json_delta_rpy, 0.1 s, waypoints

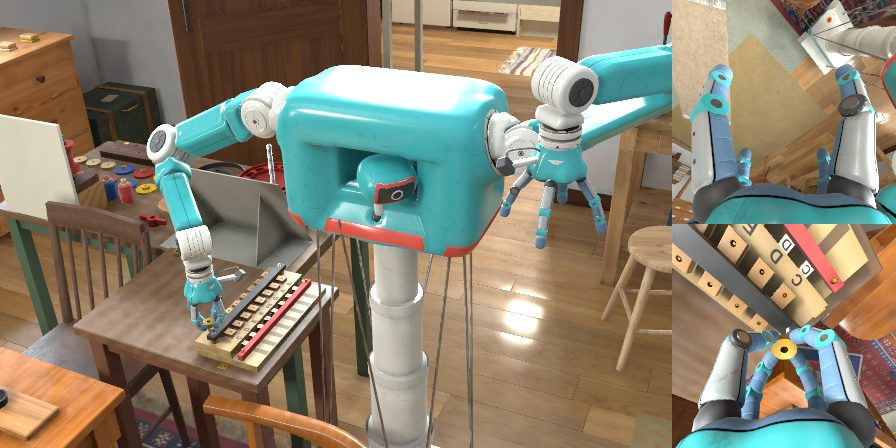R 210 -382 94, -1 0 -100, 100 -1 -1, 21, tips 0 -17 123, 17 0 122, 0 17 123, -17 0 122. L 270 379 559, 0 0 -100, 1 -100 0, 126, tips 0 73 123, 73 0 123, 0 -73 123, -73 0 123. Base. Camera 1318 573 1162, -76 -41 -50, -45 89 -6

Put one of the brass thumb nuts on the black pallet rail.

{"right": {"position": {"x": 2.8, "y": 10.0, "z": -2.9}, "rotation": {"roll": 0.0, "pitch": 0.1, "yaw": 0.1}, "grip": 0.06, "thumb": {"thumb_x": 0.0, "thumb_y": 11.5, "thumb_z": -6.1}, "index": {"index_x": -14.8, "index_y": 0.0, "index_z": -7.0}, "middle": {"middle_x": 0.0, "middle_y": -16.8, "middle_z": -8.5}, "ring": {"ring_x": 15.7, "ring_y": 0.0, "ring_z": -8.2}}, "left": {"position": {"x": -0.4, "y": 0.1, "z": 0.0}, "rotation": {"roll": -0.2, "pitch": 0.7, "yaw": 0.6}}, "base": {"forward": 0.5, "left": -0.1, "turn_left": 0.0}}
